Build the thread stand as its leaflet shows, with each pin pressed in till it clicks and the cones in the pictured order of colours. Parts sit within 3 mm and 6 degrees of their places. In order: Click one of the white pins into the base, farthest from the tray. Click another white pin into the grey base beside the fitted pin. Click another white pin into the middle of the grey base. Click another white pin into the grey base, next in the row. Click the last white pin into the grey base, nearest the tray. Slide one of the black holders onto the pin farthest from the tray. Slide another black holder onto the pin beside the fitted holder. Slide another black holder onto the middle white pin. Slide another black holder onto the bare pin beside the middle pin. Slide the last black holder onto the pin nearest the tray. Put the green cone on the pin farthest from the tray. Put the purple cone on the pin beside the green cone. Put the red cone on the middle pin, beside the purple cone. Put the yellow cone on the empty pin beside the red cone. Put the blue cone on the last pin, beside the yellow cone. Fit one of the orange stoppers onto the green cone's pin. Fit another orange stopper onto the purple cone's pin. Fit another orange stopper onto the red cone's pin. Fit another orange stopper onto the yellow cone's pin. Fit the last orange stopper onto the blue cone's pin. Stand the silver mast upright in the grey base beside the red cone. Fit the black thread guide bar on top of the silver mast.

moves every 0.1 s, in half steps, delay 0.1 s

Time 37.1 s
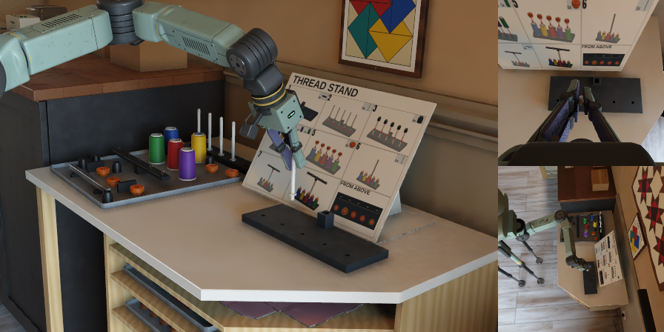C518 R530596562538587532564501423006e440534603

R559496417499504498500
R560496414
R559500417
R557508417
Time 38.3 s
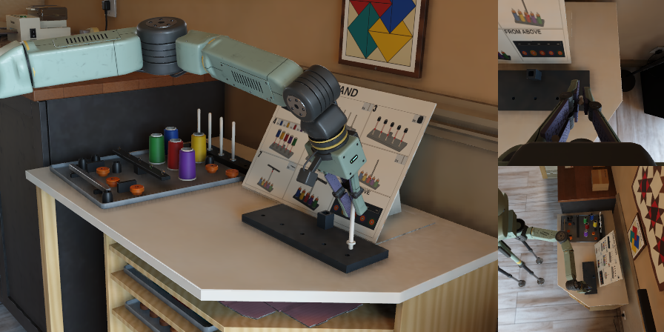C518 R551606532539587531562500422006e461544574

hold
hold
R499508503503500501500
R496514506
R496518506501500502500
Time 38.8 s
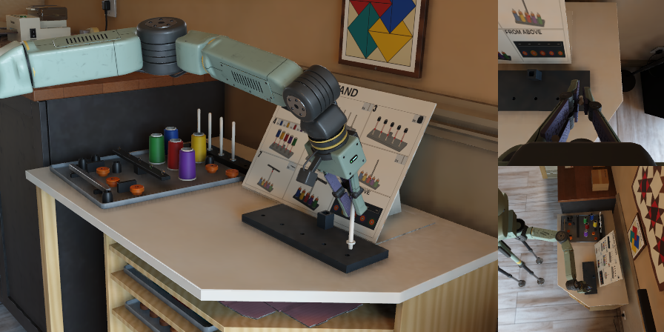C518 R551607532539586532562501422006e461545574

R499518503501500502500
R500518500
R500516500
R498516501
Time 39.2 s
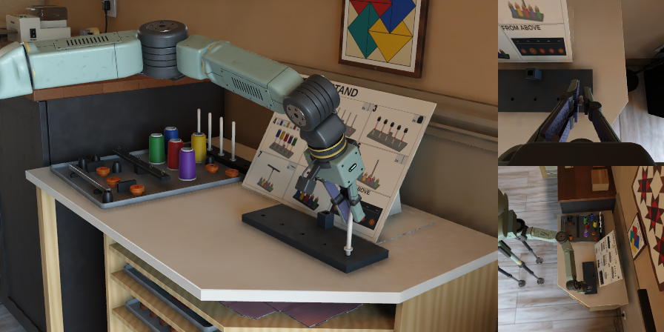C518 R550610533538586532562502422006e461546574

hold
hold
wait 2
R500506500
R500496500
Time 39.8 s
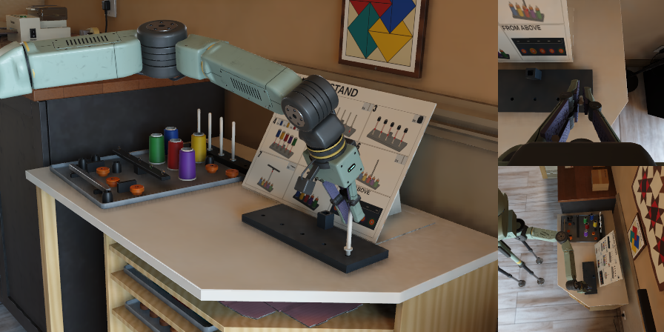C518 R550610533539586532562501422006e461546574

R500486500
R500480500
R500488500
R501496502
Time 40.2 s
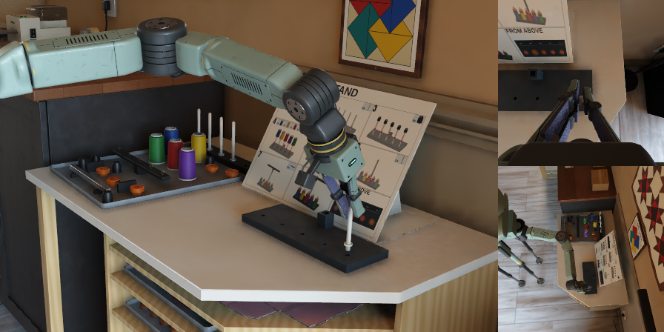C518 R550607533538587532562502422006e461544574

hold
hold
hold
R500510500
R500520500
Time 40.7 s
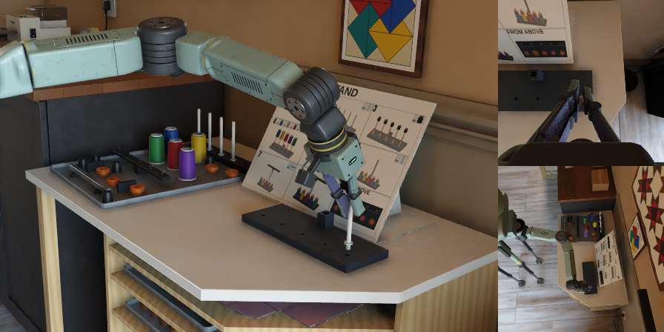C518 R550608533538587532562502422006e461545574

R502522499
R499518498
R499514498
hold
